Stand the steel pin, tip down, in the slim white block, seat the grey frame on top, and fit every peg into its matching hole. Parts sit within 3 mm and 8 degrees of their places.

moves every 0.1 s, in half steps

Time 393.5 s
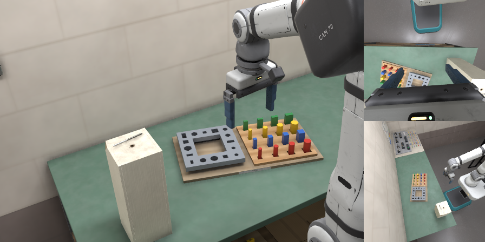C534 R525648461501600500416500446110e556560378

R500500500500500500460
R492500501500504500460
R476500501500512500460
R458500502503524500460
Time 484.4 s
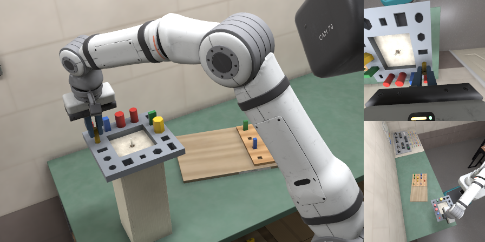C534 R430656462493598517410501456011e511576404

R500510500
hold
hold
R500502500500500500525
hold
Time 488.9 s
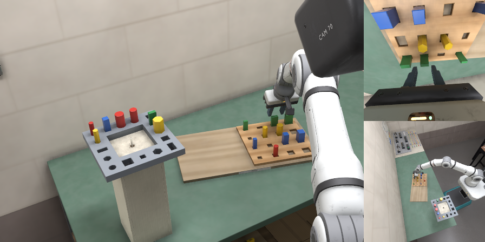C534 R563724575493590543402501483036e564626468

hold
hold
hold
R500512500
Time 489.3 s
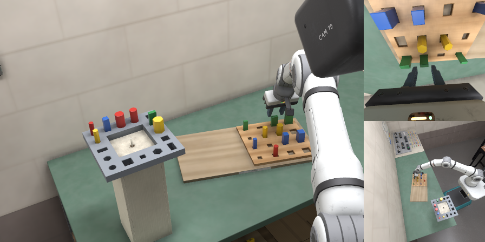C534 R563724575493590544402501483036e564626468

R500526500
R500532500
R498530499499500502500
R498518499
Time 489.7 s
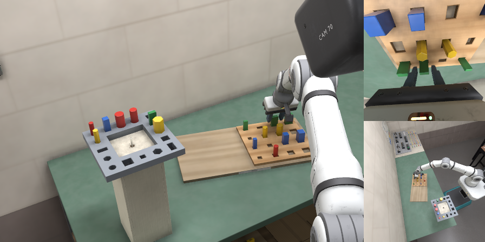C534 R563731575492590543402500483036e564630470

hold
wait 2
R500500500500500500479
hold
hold
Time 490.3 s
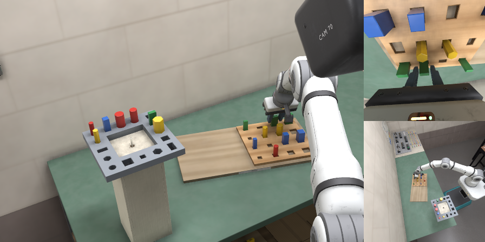C534 R563731575492590543402500483026e564630470

hold
hold
hold
R500490500500500500492
R500472500
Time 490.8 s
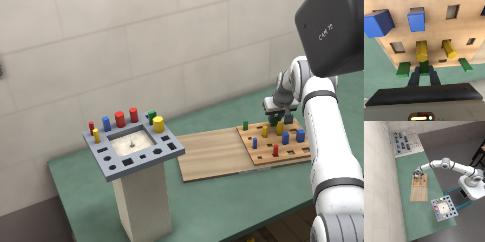C534 R563730575492590543402500483023e564630470

R500450497
R495434493
R480424481
R456418462500498500500
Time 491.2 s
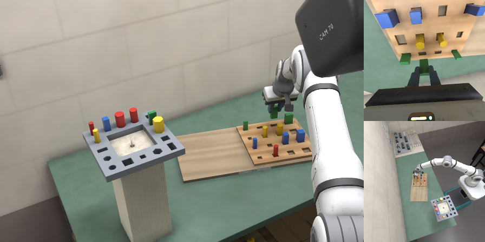C534 R561717573492590543401500483023e563620466

R439420442500496500500
R427428431500494500500
R422434429498494499500
R418434426498494499500
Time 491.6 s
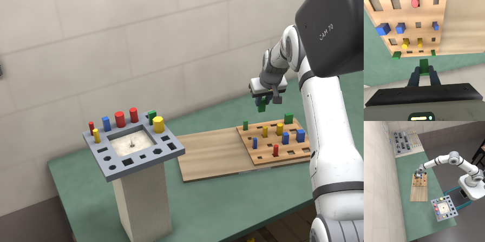C534 R546701559491590543402500479023e555600454

R418434426499494502500
R421434426499494502500
R421434426
R418434426498496499500
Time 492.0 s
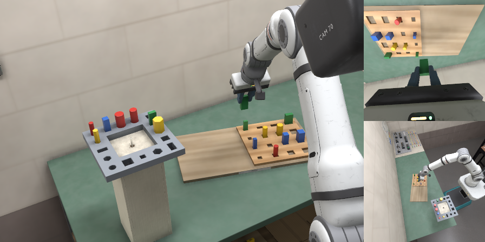C534 R529687543489590543403500476023e548585440

R418434426498494499500
R420434427500494500500
R420434427499494502500
R418434426499494502500
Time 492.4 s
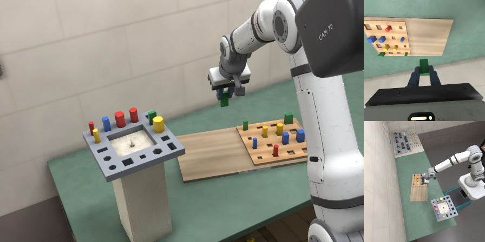C534 R512672527488590543404501472023e543574424

R418434426500494500500
R418434426500494500500
R420434427497494500500
R420434427497494500500
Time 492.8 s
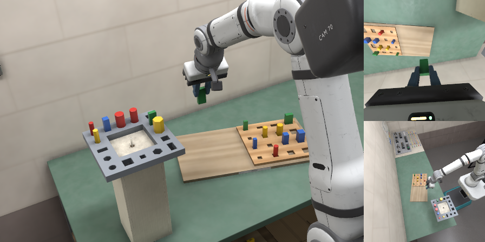C534 R494658510486590542405501468023e540568409

R418434426500494500500
R417436425500494500500
R415442423500494500500
R414454422499494502500
